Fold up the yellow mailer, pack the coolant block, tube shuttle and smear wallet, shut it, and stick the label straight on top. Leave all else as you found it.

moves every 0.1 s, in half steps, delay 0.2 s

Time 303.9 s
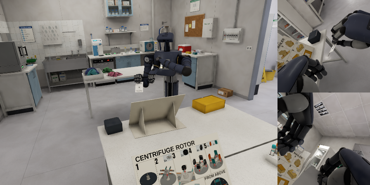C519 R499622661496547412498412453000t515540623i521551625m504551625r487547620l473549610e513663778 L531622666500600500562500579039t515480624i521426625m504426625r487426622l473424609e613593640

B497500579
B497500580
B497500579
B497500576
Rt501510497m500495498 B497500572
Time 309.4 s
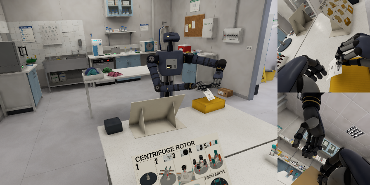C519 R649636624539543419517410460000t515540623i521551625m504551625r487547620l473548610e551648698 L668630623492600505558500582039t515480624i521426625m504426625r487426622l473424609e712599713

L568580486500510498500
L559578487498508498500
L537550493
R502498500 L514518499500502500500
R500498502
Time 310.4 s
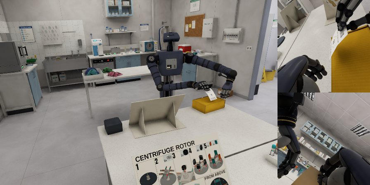C519 R652636626538547420520411458000t515540623i521551625m504551625r487547620l473548610e552647697 L685651620493600506565500576039t515480624i521426625m504426625r487426622l473424609e710605712

L500498500
R498500500
hold
hold
R495514510500498504500e487500491
R490528519497496506500e473498483
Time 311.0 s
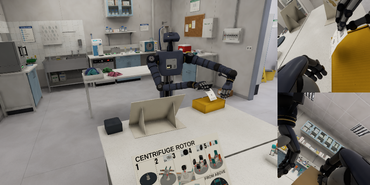C519 R652637626538547420520411458000t515540623i521551625m504551625r487547620l473548610e552647697 L686651620493600506565500576039t515480624i521426625m504426625r487426622l473424609e710605712

R488530517e475496486
R493522509500498502500e485494489
R498518502500500502500e493494489
R500514500e497492488 L498502500
R500514500e497492488 L478502496500502500500
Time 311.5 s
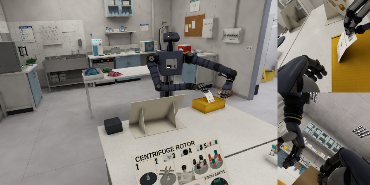C519 R650642629538547420523412459000t515540623i521551625m504551625r487547620l473548610e547646694 L686651620493600506565500576039t515480624i521426625m504426625r487426622l473424609e710605712

R498514502e495494489 L455502492500506500500
R495518508e493498493 L425502487498510500500
R493520513e490498495 L407504483498510500500e478506472
R493522515e490498497 L401508485498510500500e475506470
R493520515e490498497 L411510490500510502500
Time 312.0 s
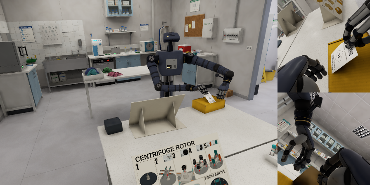C519 R650647630538547420523412459000t515540623i521551625m504551625r487547620l473548610e545645691 L671652617493600505569501572039t515480624i521426625m504426625r487426622l473424609e707606708

R495522514e492498497 L436512498500506502500
R497524514e494500497 L463514505
R495526512e496502502 L485520509498502500500
R495524510 L493526507
R497516506 L498524504500500500500
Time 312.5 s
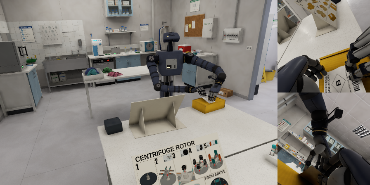C519 R648653634538547420523412459000t515540623i521551625m504551625r487547620l473548610e544645690 L657655616493600505573501569039t515480624i521426625m504426625r487426622l473424609e703608704

R498508502 L498520502
L498514500
L500516502
L502516502m500498501
hold
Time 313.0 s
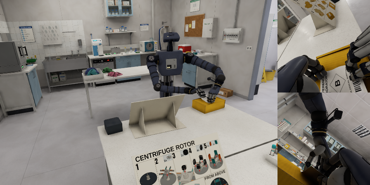C519 R648656635538547420523412459000t515540623i521551625m504551625r487547620l473548610e544645691 L656659617493600504573502568039t515481624i521426625m504428624r487426622l473424609e702610704

Lt500499501m500497502
Lm500498501
Rt500507498i500495498m501497498 Lt500495500i500502500m500500501
R500498498t500502499i500498499m500499499 Lt501491498i500505499m500501500
R502496498t500499500i500501500m500501500r500501500l500501500 Lt500493499i500503500
R502494496t500498500i500502500m500502500r500503500l500503500 Lt500496499m500500501
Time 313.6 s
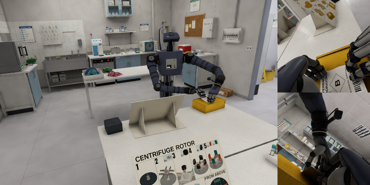C519 R648656635538547420523412459000t515540624i521551625m504551625r487547620l473548610e544645691 L656659617493600504573502568038t515480625i521427625m504427625r487426622l473424609e702610704

R502494496t500499500i500501500m500501500r500501500l500501500 L502516502t500501500i500499500m500499501
R502496496t500499500i500502500m500502500r500502500l500502500 L504516502t500502500i500499500
R502496496t500496500i500504500m500504500r500504500l500504500 Li500498500
R502494496t500488500i500511500m500512500r500511500l499517501 Lt500503501
R502496496t500487500l499515500e499490488
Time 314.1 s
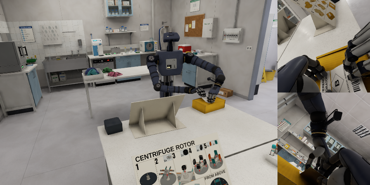C519 R648654634538547420523412459000t515538624i521553625m504553625r487549620l473550610e544645691 L656659617493600504573503568032t516475623i521429625m504428624r487426622l473424609e702610704

R502498496t500489500r500510501
Rt500493500i500503500r500508501l500503499 Lm500498501
Rr500505501 Lt499504501
Rt500499500
Rt500501500
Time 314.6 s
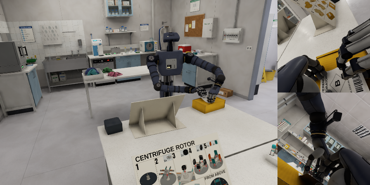C519 R648653634538547420523412459027t515522624i521564625m504565625r487564621l472567609e544644689 L656659617493600504573502568032t516475623i521427625m504428624r487426622l473424609e702610704

R500500500t500502500
R500500502t500503500
R500502504t500504500
R497500508
R495500512t500503500
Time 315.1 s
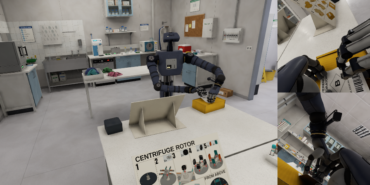C519 R648653634538547420523412459026t515523624i521565625m504565625r487565622l472567609e544644689 L656659617493600504573502568032t516475624i521427625m504428624r487426622l473424609e702610704

R495498514t500503500
R495498516t499503500 L502516502
R492496517t499504499i500501500r500497500l500497500
R492498517t499504500r500501500l500501500
R492498519t499503499m500502500r500503500l500503500
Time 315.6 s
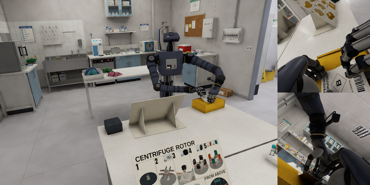C519 R647653636538547420523412460023t516526625i521565625m504565625r487565622l472567609e542645690 L656659617493600504573502568034t517477624i521427625m504428624r487426622l473424609e702610704

R490496525t498502499r500503500 Lt497504500i500499500
R485492535t498500499i500503500m500503500r500503500l500503500 Lm499498501
R477482552t499498499e473510508 Lt495504501m499498502
R470472566t500495500i500504500m500503500r500503500l500503500e467512511 Lt494504501m500497502
R467462577e466516517 Lt494504501m500497502
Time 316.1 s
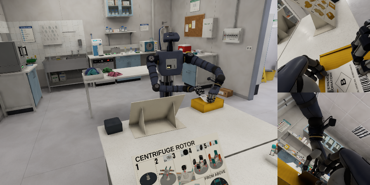C519 R644651643538547420523412459024t514528624i521567625m504567625r487568622l472570609e538647692 L656659617493600504573502568036t518478624i521426625m504428624r487426622l473424609e702610704

R467462577e470516519 L506518501m500496502
R478476548 Lt493505501
R493492513t501500500 Lt494505500
Lt494505500m500495502
hold
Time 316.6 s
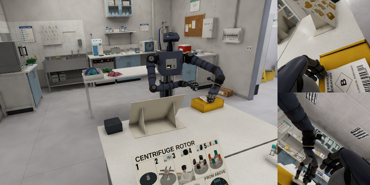C519 R636643660538547420523412459031t514524624i521570625m504570625r487570622l472572609e532650695 L656659617493600504573502569037t516479625i521426625m504428625r487426622l473424609e702610704

Lt495505500
hold
Lt497505500m501494501
R502502496 Lt498504500
hold
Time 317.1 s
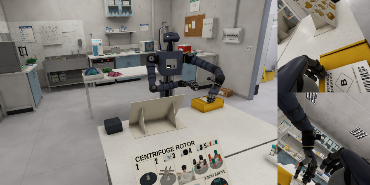C519 R636643660538547420523412460031t515524624i521570625m504570625r487570622l472572609e532650695 L656659617493600504573502568038t513481624i521426625m504428625r487426622l473424609e702610704

Lm500494502
Lt499504501
hold
Lt500504501m499494502
L502514500
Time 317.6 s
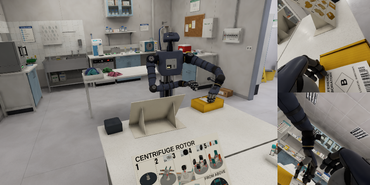C519 R636643660538547420523412460031t515524624i521570625m504570625r487570622l472572609e532650695 L656659617493600504573502569039t513480624i521426625m505426625r487426622l473424609e702610704

L502506500
L502500504t501504500
L499492510
L490490521t501499499
L483492537t501497500m500502500
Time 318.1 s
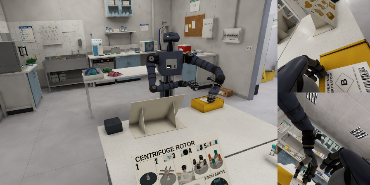C519 R636644660538547420523412459031t515524624i521570625m504570625r487570622l472572609e532650695 L656658617493600505573502568043t513483625i521426625m504424626r487426622l473424609e703610705

L482500541t501497500m500505499
L487508531
L492516517
L497520506
L500516502
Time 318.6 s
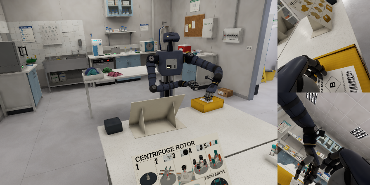C519 R636643660538547420523412459031t515524624i521570625m504570625r487570622l472572609e532650695 L653658625493600505573502568040t515481624i521426625m504425626r487426622l473424609e707610710

L502516502
R502502498
hold
L502510502t501499500m501499501
L502500502
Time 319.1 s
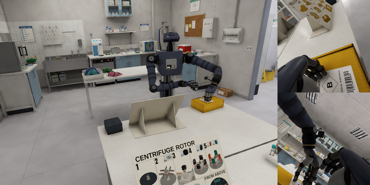C519 R636643660538547420523412459031t515524624i521570625m504570625r487570622l472572609e532650695 L652659625493600504573503568039t515481624i521426625m504426625r487426622l473424609e707611710

L499492510
L492486521
L485488533
R498498502 L478498540m500501500
L483510535
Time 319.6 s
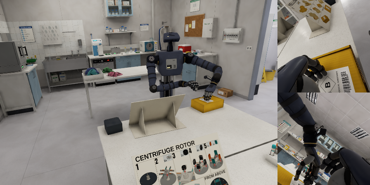C519 R637644659538547420523412459031t515524624i521570625m504570625r487570622l472572609e532650695 L651657628493600505573502568039t515480624i521426625m505425626r487426622l473424609e708610712

L490516519
L497516506e502498502
L500516500
L500516500m499499500
hold
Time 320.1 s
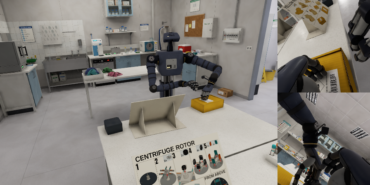C519 R636643659538547420523412459031t515524624i521570625m504570625r487570622l472572609e532650695 L648659634493600504573502568038t515480624i521426625m505427625r487426622l473424609e710610715

R502502498 L504510502m499498501
L504504500
L502486500t500501500
L502462500
L500456500
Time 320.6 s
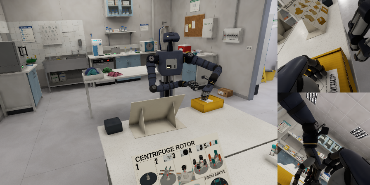C519 R636644660538547420523412459031t515524624i521570625m504570625r487570622l472572609e532650696 L648659634493600505573502568038t515480624i521426625m504426625r487426622l473424609e710610715

L500474500
hold
L498498498
L498500498
R494500499t500498500i500501500m500502500r500502500l500502500 L506494505t500502500i500497500m501498499r500497500l500497500
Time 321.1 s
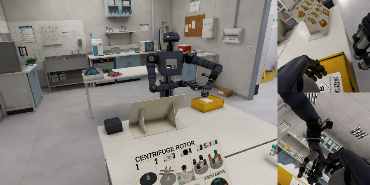C519 R636643660538547420523412459031t515524624i521570625m504570625r487570622l472572609e532650696 L648653634493600505573502568040t515481624i521426625m503425626r487426622l473424609e711607715

R484496501 L521484516
R478494502t500497500i500503500m500503500r500503500l500503500 L532476523t500505500i500495500m500496500r500495500l500495500
R476494502 L534474525
R476494502t500497500i500503500m500503500r500503500l500503500 L534474525t500505500i500495500m500495500r500495500l500495500
R474494500 L534476525
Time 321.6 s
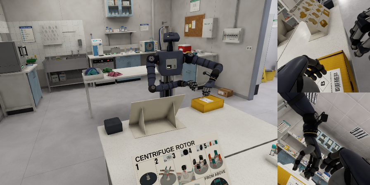C519 R633643660538547420523412459036t515522624i521572625m504572625r487573622l472575609e530650695 L653649638493600505573502568047t515484624i521422625m504422625r487421622l473419609e713605718

R472494499t500496500i500504500m500504500r500504500l500504500 L532476525t500505500i500495500m500495500r500495500l500496500
R470494501 L532474525l500497500
R468492501t500495500i500505500m500505500r500505500l500505500e468492495 L532474525t500505500i500495500m500495500r500495500l500496500
R464492501e464490495 L532476523r500497500
R462490501t500495500i500505500m500505500r500505500l500505500e462492497 L528478521t500504500i500496500m500496500r500497500l500497499
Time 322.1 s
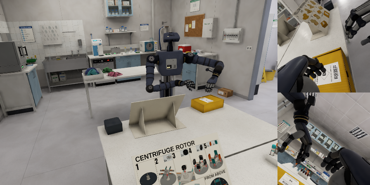C519 R625641660538547420523412459046t515516624i521578625m504578625r487578622l472581609e521649695 L663641645493600505573502568061t515491624i521415625m504415625r487414622l473412609e719599729

R460492500 L524482518r500498500
R460490500t500495500i500505500m500505500r500505500l500504500 L517486514t500502500m500498500r500498500
R462490503 L511492507
R462492503t500494500i500505500m500505500r500505500l500504500 L508496505
R462492501
